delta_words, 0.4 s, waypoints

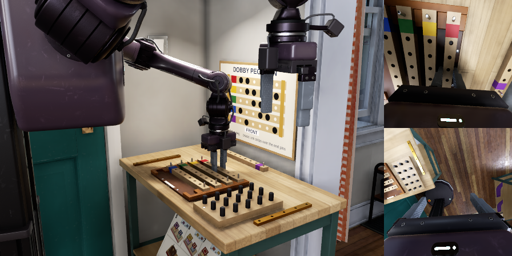R 160 121 607, 0 100 0, 29 0 -96, 110. L 85 407 1104, 0 100 0, 86 0 51, 23. Base. Camera 1252, 0 24 97, 100 1 0

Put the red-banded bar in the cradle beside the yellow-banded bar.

R away 1 L down 2 away 1 open 15 B500500500
